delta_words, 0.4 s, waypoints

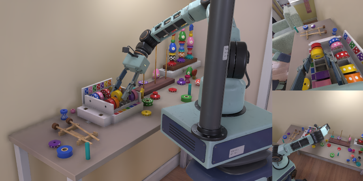R -64 492 1239, -45 71 -54, -77 0 63, 51. Base. Camera 591, 0 36 93, 100 -1 0

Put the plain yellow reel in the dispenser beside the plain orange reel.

R right 1 down 22 tipaway 0 close 5 B500500500
